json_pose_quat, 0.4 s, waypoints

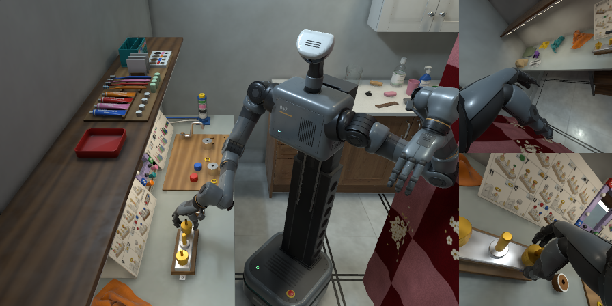R 563 -190 82, 0 1 -100, 44 -90 -1, 57, tips 17 10 124, 27 83 125, 6 83 124, -13 40 66. L 265 442 544, 0 0 -100, -100 0 0, 96, tips 17 13 122, 29 -106 123, 6 -107 125, -18 -107 121. Base. Camera 1124 594 1158, -58 -56 -60, -69 72 0
{"right": {"position": [0.563, -0.190, 0.082], "rotation": [0.004, -0.974, -0.227, -0.003], "gripper": 0.057, "thumb": [0.017, 0.010, 0.124], "index": [0.027, 0.083, 0.125], "middle": [0.006, 0.083, 0.124], "ring": [-0.013, 0.040, 0.066]}, "left": {"position": [0.265, 0.442, 0.544], "rotation": [0.001, 0.707, -0.707, 0.001], "gripper": 0.096, "thumb": [0.017, 0.013, 0.122], "index": [0.029, -0.106, 0.123], "middle": [0.006, -0.107, 0.125], "ring": [-0.018, -0.107, 0.121]}, "base": [0.000, 0.000, 0.000]}

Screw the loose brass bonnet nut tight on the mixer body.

{"right": {"position": [0.565, -0.188, 0.131], "rotation": [0.004, -0.969, -0.248, -0.003], "index": [0.027, 0.084, 0.125], "ring": [-0.013, 0.040, 0.067]}, "left": {"position": [0.266, 0.441, 0.545]}}
